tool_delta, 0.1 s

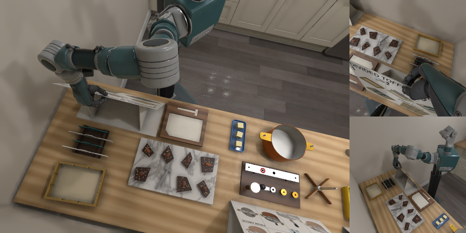R -228 674 330, 45 81 37, -20 50 -84, 1, tips 15 39 125, 24 54 126, 6 56 125, -10 40 66, -21 39 60. Base. Camera 935, 7 93 35, 100 -7 0

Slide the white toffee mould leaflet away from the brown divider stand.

R499493502500500500499t501513495i498492497m500492497r500500498l500500498 B500500500
